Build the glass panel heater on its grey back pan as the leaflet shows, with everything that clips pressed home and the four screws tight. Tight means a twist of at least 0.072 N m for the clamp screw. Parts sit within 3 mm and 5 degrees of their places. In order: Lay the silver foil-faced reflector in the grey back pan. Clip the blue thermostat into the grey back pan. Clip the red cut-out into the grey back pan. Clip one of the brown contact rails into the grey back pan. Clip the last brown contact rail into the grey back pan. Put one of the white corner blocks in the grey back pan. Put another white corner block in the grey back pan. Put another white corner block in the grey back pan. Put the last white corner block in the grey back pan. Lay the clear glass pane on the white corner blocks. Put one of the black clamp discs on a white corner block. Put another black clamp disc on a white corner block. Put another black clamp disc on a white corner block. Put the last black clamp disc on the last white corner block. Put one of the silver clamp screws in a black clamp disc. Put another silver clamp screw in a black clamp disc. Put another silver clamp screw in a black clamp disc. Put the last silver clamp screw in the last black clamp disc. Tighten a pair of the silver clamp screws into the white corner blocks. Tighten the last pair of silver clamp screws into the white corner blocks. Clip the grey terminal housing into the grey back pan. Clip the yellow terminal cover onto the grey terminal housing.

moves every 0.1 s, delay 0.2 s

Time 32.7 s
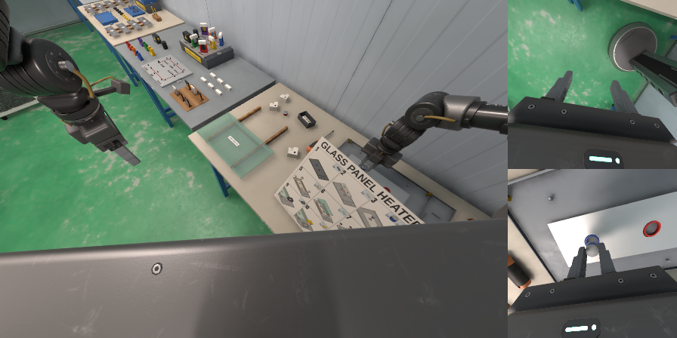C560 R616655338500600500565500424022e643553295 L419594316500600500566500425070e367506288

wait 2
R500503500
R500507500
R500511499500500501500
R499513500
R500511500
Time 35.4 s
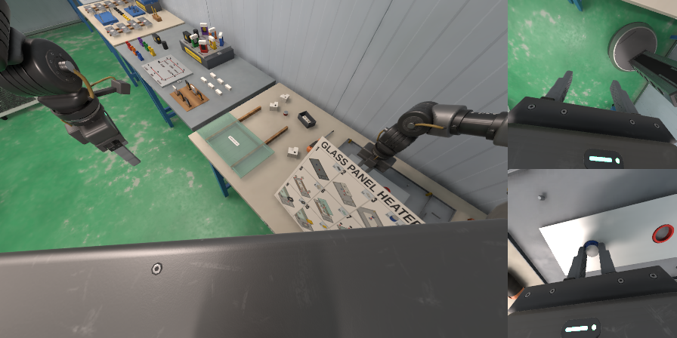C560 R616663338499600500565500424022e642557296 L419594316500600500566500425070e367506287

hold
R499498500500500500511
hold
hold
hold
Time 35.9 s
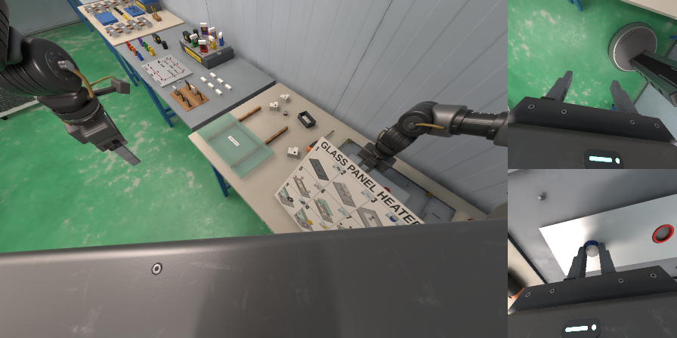C560 R615663338499600500565501424029e642557296 L419593316500600500566500425070e367506287

R501499500
R501496500
R500490500
R498481500
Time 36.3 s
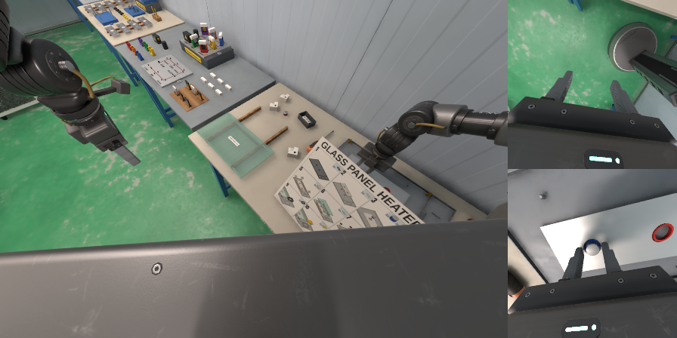C560 R615662338499600500565500424033e642556296 L419594316500600500566500425070e367506288

R496474501500500500507
R490474506
R483480511500499500500e492488512
R473489517
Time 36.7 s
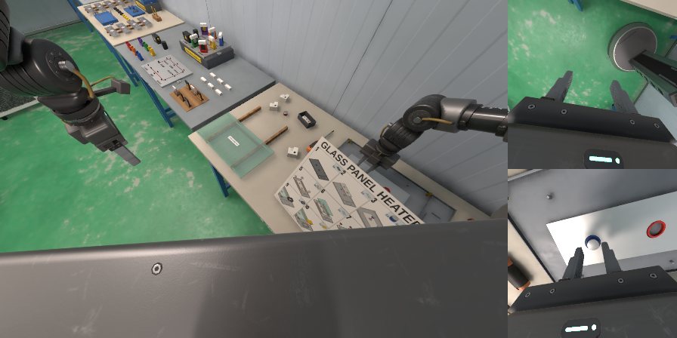C560 R615654339499600500565501424033e643553295 L419594316500600500566500425070e367506288

R469496519
R470500518
R475500515500499500500
R482500510
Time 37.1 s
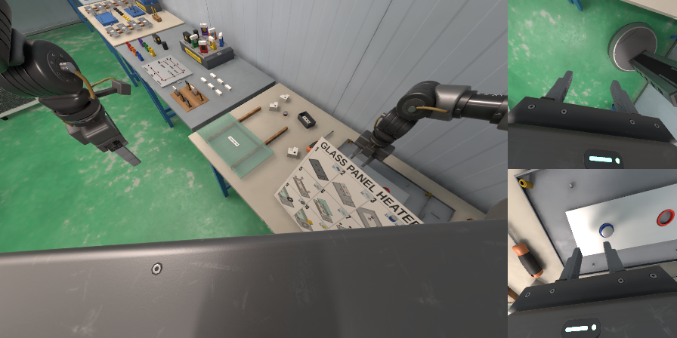C560 R605651345499600500566501425040e636551303 L419594316500600500566500425070e367507288

R489500506
R495500503
hold
hold
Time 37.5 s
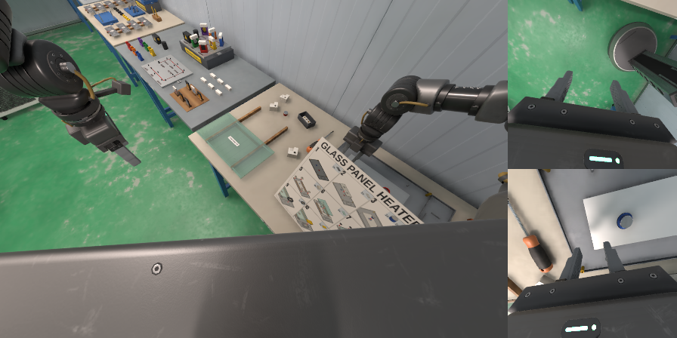C560 R599651349499600500567501426040e633552308 L419594316500600500566500425070e367507288

hold
hold
B503500500
B513500500
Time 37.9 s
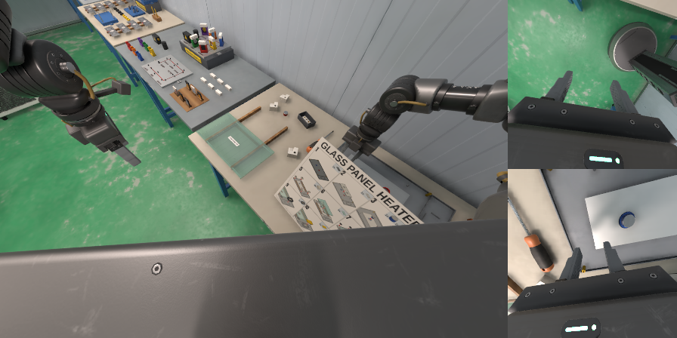C560 R598651349499600500567501426040e633552308 L419594316500600500566500425070e367507288

B528500498
B542499493
B553499488
B560498489
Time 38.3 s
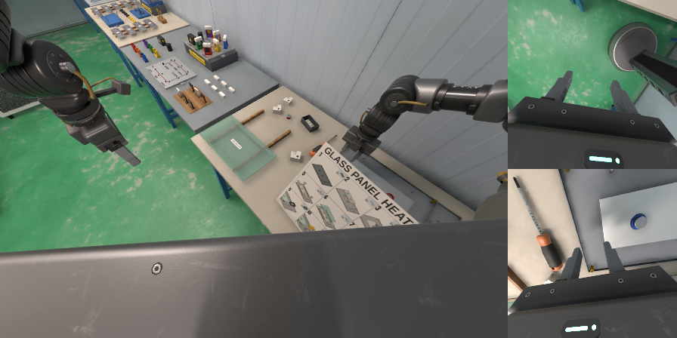C560 R599650350499600501567501426040e633552310 L419594316500600501566501425070e368507290

B562498491
B560498492
B556498495
B547498495
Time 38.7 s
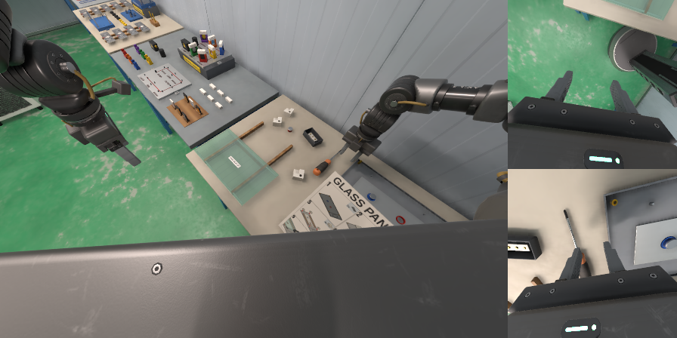C560 R598651349499600500567501426040e632552307 L419594316500600500566500425070e367507287

B534498497
R501499498500500500500 B520498499
hold
hold
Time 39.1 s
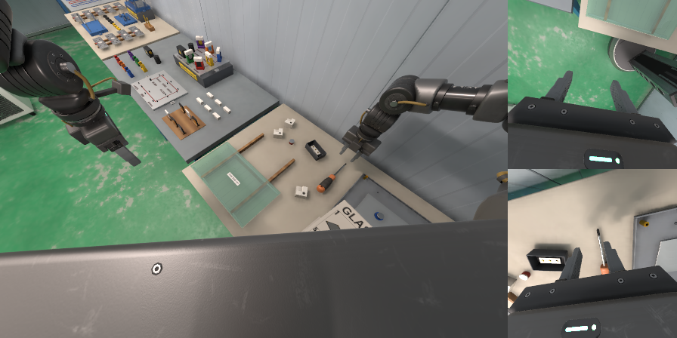C561 R599651348499600500567500426040e633552306 L419595315500600500566500425070e368507286

hold
hold
hold
hold
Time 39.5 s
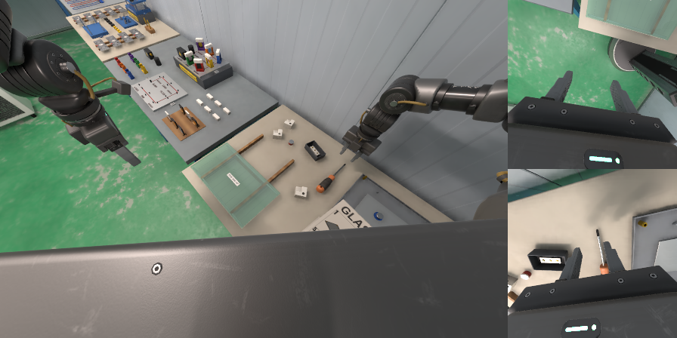C560 R599651349499600500567501426040e633552309 L419594316500600501566500425070e367507289

hold
hold
hold
hold
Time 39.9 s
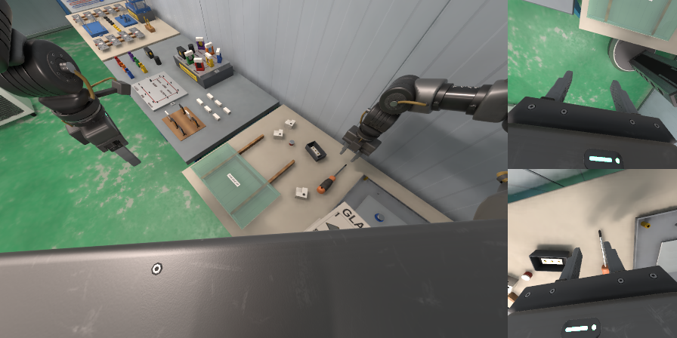C560 R598651349499600500567500426040e632552308 L419594316500600500566500425070e367507288

hold
R498500502 B500500500
R495500503
R488499506
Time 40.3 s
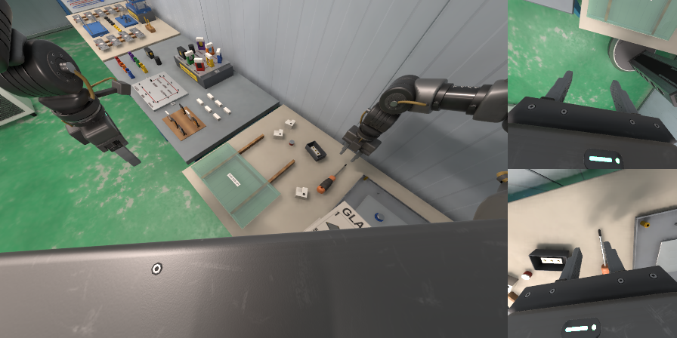C560 R598651349499600500567500426040e633552307 L419594316500600500566500425070e367507287

R481499511500499500500
R470499518
R463499523500499500500
R455499527500499500500
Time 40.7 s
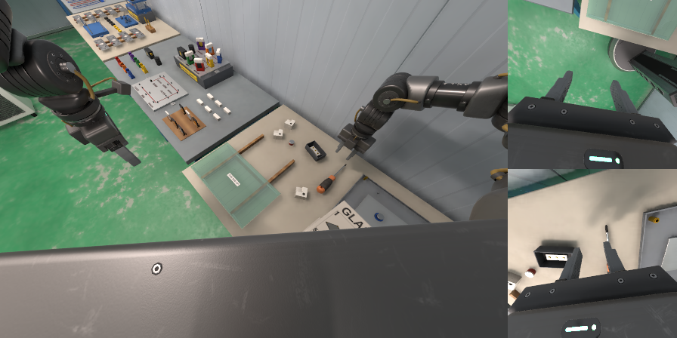C560 R592651353499600500567501426040e627552313 L419594316500600500566500425070e367507288

R451499529500498500500
R448499531
R449499531500498500500
R450499530e447501525
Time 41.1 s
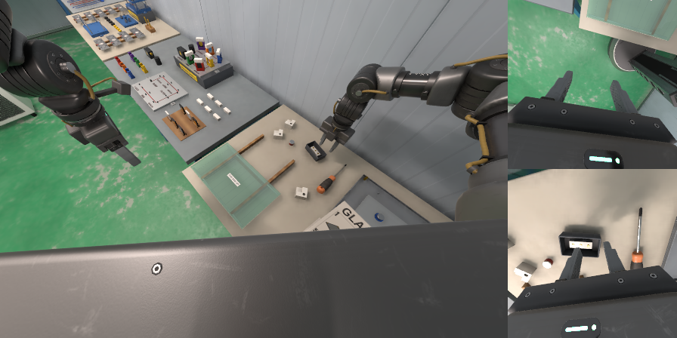C560 R574650364499600500569500427040e611554324 L419594316500600500566500425070e367507288

R452499528501498500500e448500521
R458501525
R465505521
R474511516500499500500
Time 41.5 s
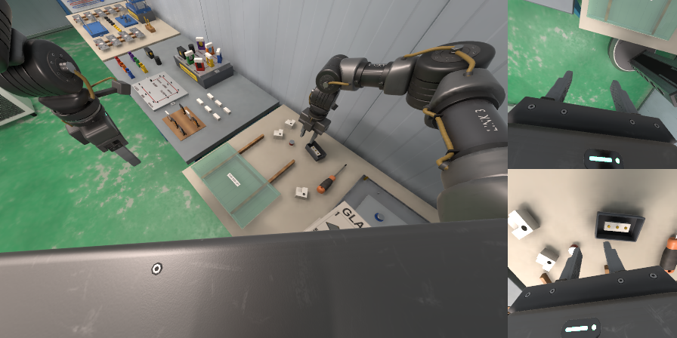C560 R556651375499600500570500429040e592555333 L419594316500600500566500425070e368507288

R482515512
R490517507
R494515504
R498511501
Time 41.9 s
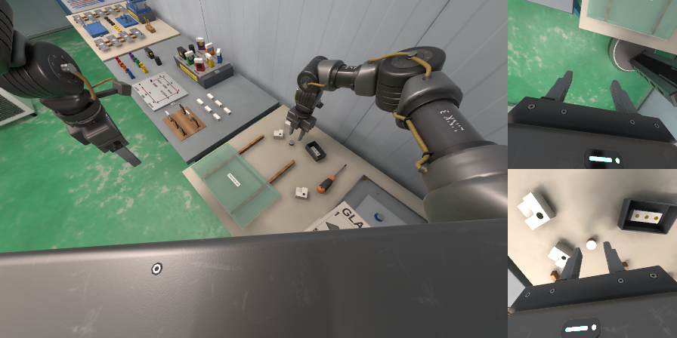C560 R548656380499600499571500430040e580559335 L419595316500600500566500425070e368507288

R499507500
R500503500
hold
hold
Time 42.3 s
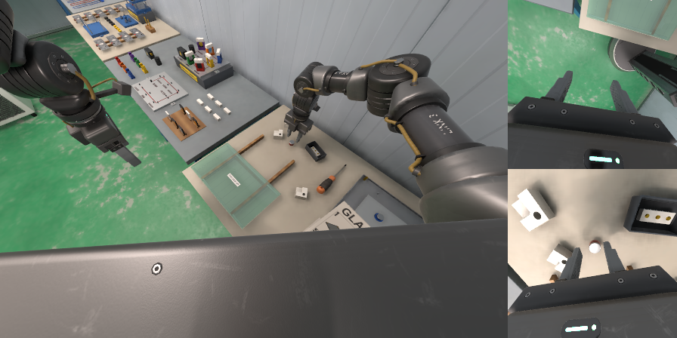C560 R547659381499600500571500430040e578561336 L419594316500600500566500425070e367507288

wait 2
R499502497
R498504494
R498509493500499499500
R499512496
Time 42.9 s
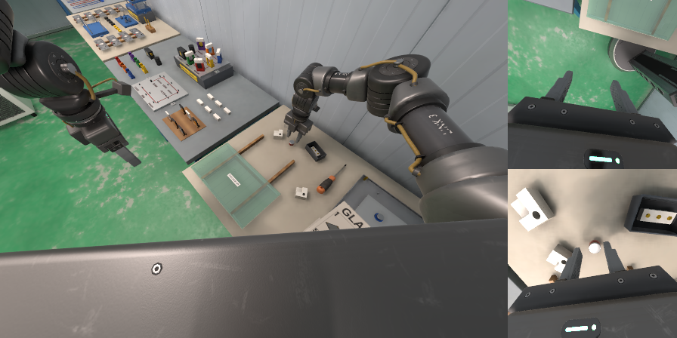C560 R547660380499600500571500430040e579562335 L419594316500600500566500425070e367507288

R500513498
R500510500
hold
R500502500
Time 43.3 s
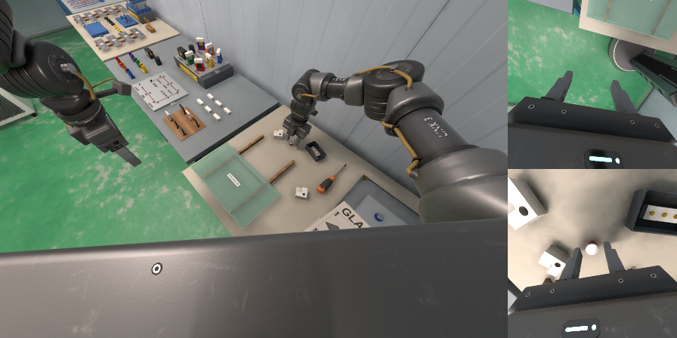C560 R547664379500600500572500430040e578565335 L419594316500600500566500425070e367507288

hold
R501500500500501500460
hold
hold
hold
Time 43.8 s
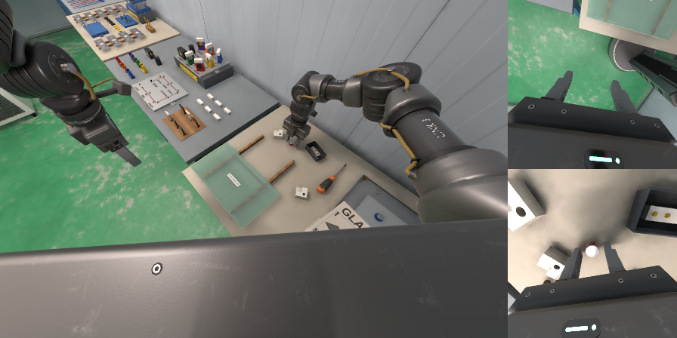C560 R547665379500600500571500430029e578565335 L419594316500600500566500425070e367507288

hold
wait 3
R500496500
R500490500
R500480500
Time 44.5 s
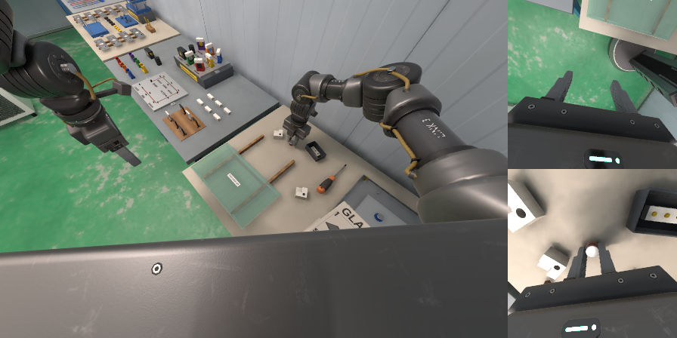C560 R547664379500600500571500430023e578565335 L419594316500600500566500425070e367507288

R500473499
R500470500
R500474499
R500481500
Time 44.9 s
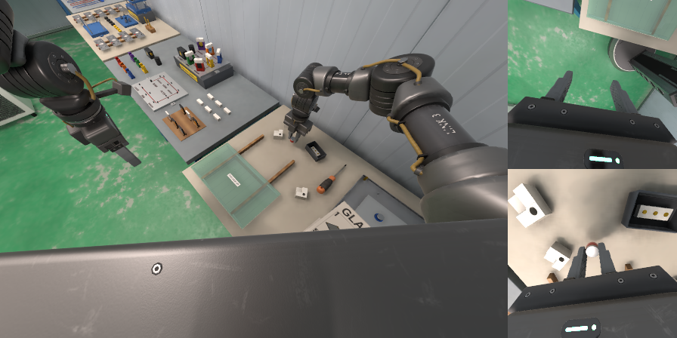C560 R547655379500600500571500430023e580559335 L419594316500600500566500425070e367507288

R499487500
hold
R500498500
hold
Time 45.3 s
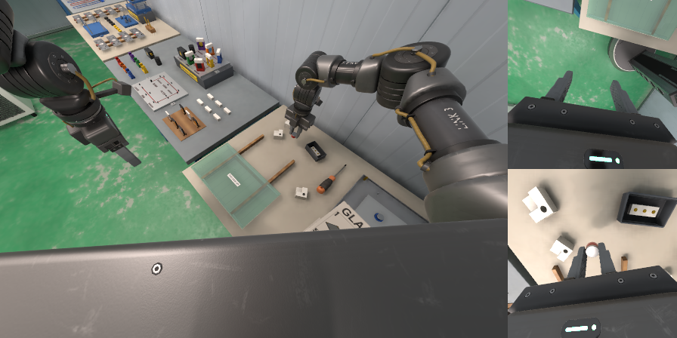C560 R547650379500600500571500430023e582556335 L419594316500600500566500425070e367507288

hold
B500500497
B500500489
B500500477
B500500464
R503500500 L503499501 B500500453
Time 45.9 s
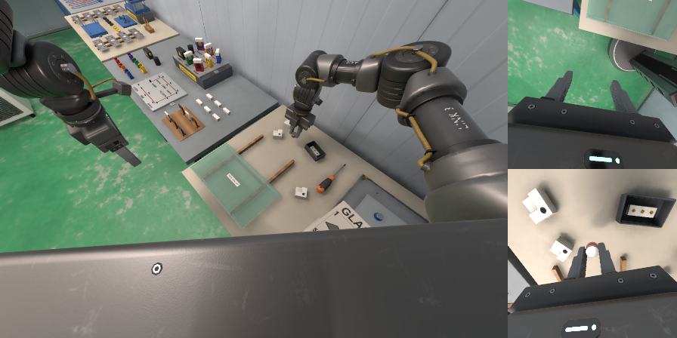C560 R547650379500600500571500430023e583556335 L419595316500600500566500425070e369507289

B500500443
B500500435
R501500499 L501500500 B500500427
B500500423
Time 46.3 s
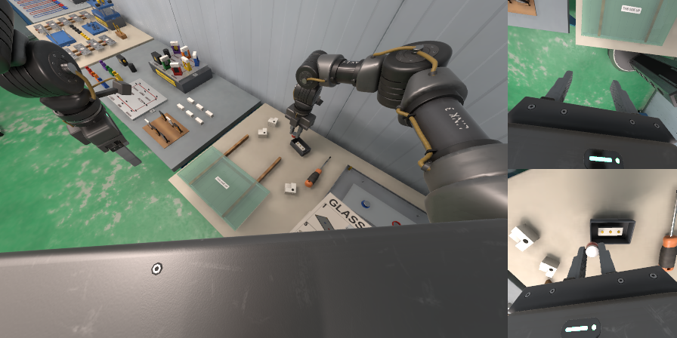C560 R547650379500600500571500430023e585555333 L420594316500600500566500425070e369507291

R501500499 B500500419
B500500419
B500500418
B500500423
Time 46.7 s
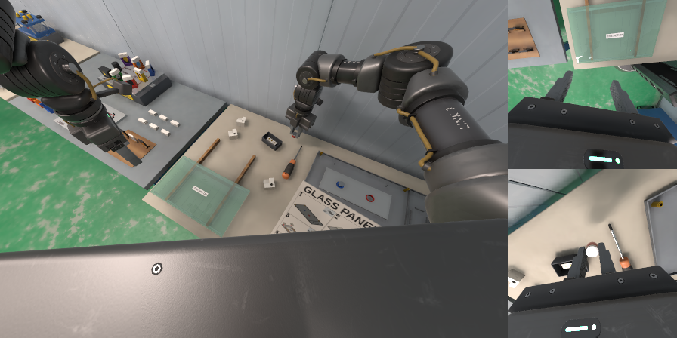C560 R547650379500600500571500430023e586556333 L420595316500600500566500425070e370507292

B500500427
B500500433
B500500442
B500500450
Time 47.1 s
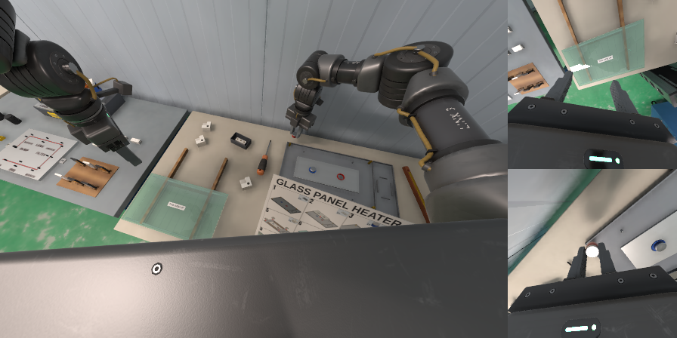C560 R547650378500600500571500430023e585556333 L420594316500600500566500425070e369507291

R499500500 L499500499 B499500462
R498499500 B499500473
B500500487
R497499500 L498500498
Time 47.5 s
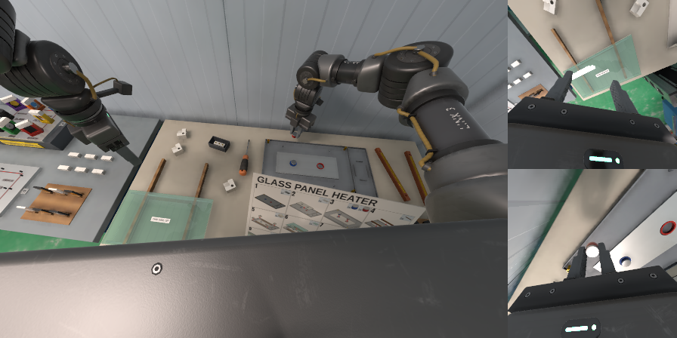C560 R547650378500600500571500430023e582556334 L419594316500600500566500425070e368507289

hold
hold
hold
L501499500
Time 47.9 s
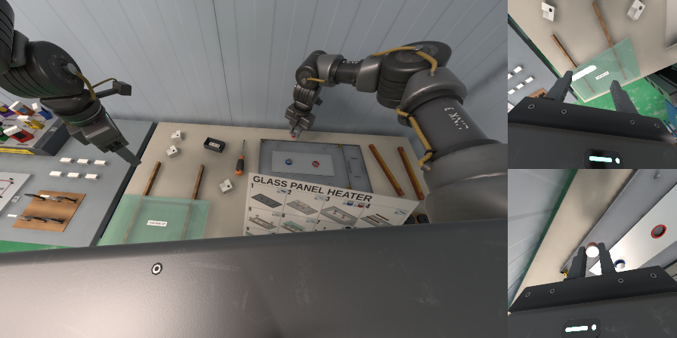C560 R547650379500600500571500430023e582556335 L419595316500600500566500425070e368507288

hold
hold
hold
R501500498
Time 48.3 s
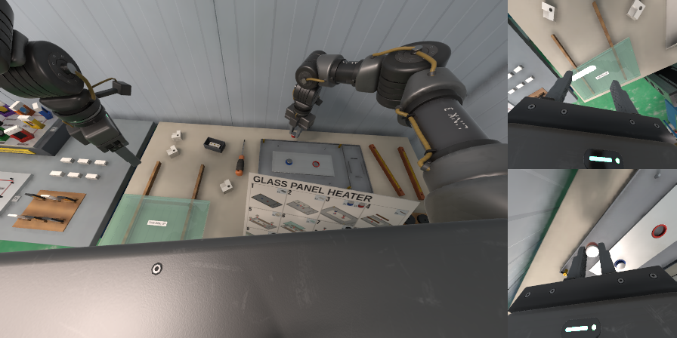C560 R547650379500600500571500430023e581556336 L419594316500600500566500425070e367507288

R504500495
R509499490500499500500
R514499484500497500500
R522500475500496500500
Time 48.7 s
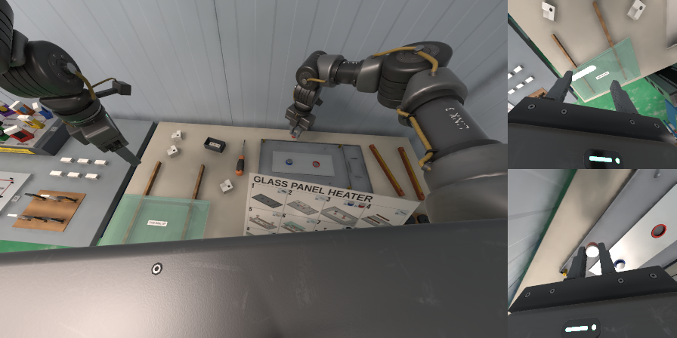C560 R548650378500600500571500430023e584555335 L419594316500600500566500425070e368507288

R528500468500495500500
R533500462500495500500
R534500460499494500500
R533501461499495500500
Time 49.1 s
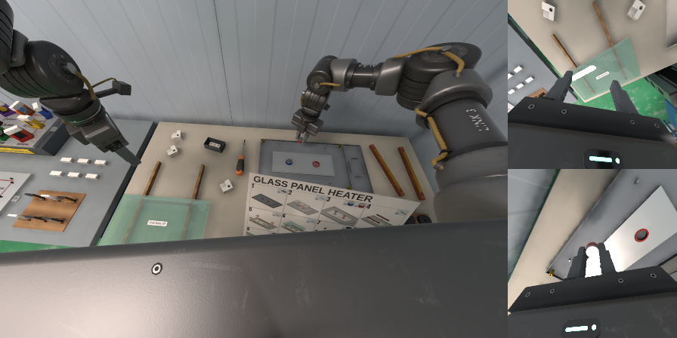C560 R556650368501600500575500434023e599554330 L419594316500600500566500425070e368507288

R530502465499495500500
R524506471500496500500
R518509478500497500500
R512512485499498500500e512505492
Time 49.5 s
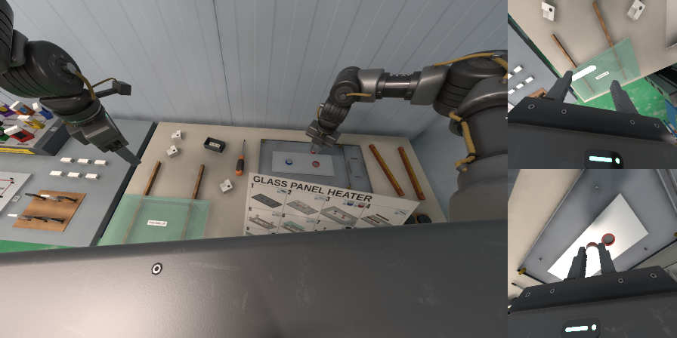C560 R568650354500600500579500439023e614555323 L419594316500600500566500425070e367507288

R507513492e504504497
R503511496500499500500
R501507499
hold
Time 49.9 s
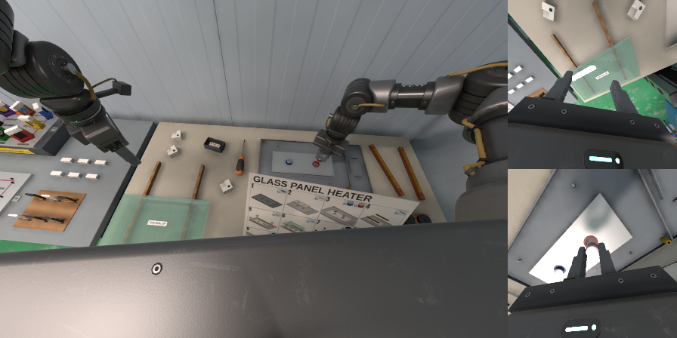C560 R572655348500600499581499441023e617557321 L419595316500600500566500425070e367507288

hold
hold
hold
hold
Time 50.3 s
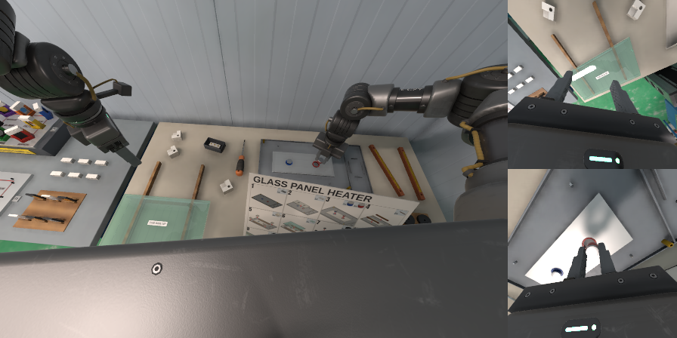C560 R572657348500600500581500441023e617557320 L419595316500600500566500425070e367507288

R496501501499500500500
R494504502499500501500
R494509502
R497513501
R499512500
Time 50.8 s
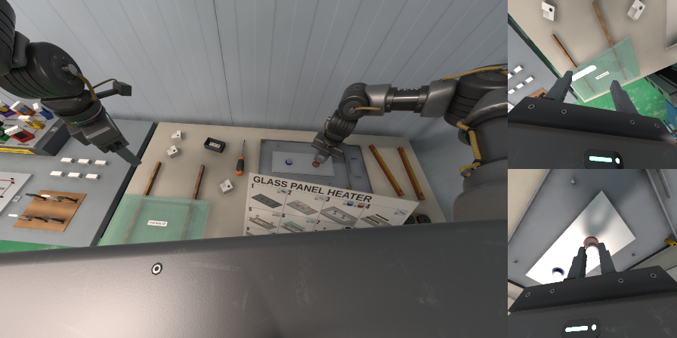C560 R571658349500600499581500441023e616558321 L419595316500600500566500425070e367507288

R500510500
R501507500
R500505499
hold
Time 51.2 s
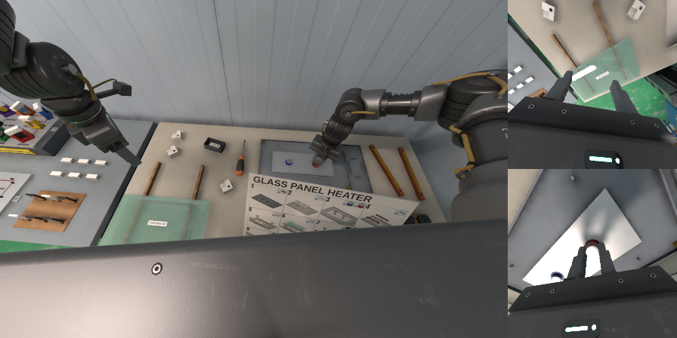C560 R571662349499600499581500441023e615561322 L419595316500600500566500425070e367507288

hold
R500501500
hold
R500500500
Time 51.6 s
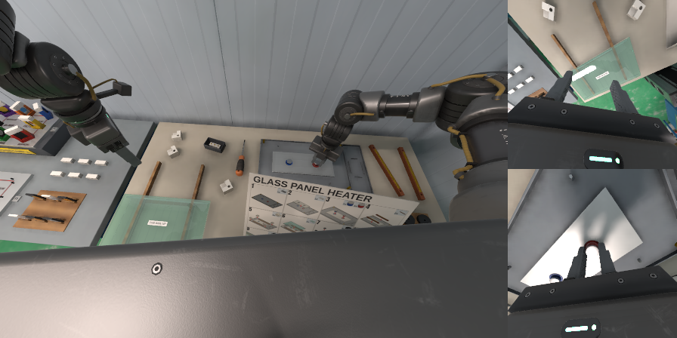C560 R570663349499600499581500441023e615562322 L419595316500600500566500425070e367507288

R500501500
R500504500
R500507500
R500509500
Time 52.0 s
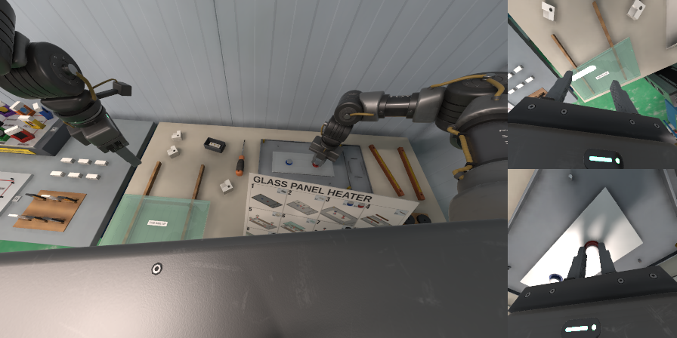C560 R571664349499600499581500441023e615562322 L419595316500600500566500425070e367507288

R500511500
R500514500
R500514501
R500515501
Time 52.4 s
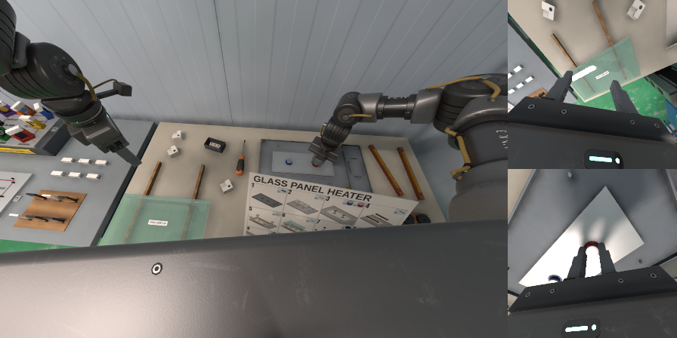C560 R571664350500600500581500441023e615563323 L419595316500600501566500425070e368507289

R500512501
R500508501
R500503501
R500499501
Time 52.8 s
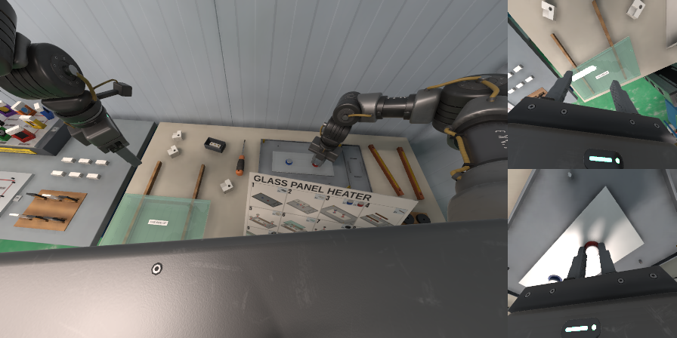C560 R571664350500600500581500441023e615563323 L419595316500600501566500425070e368507289

R500497501
hold
hold
R500497501500500500511
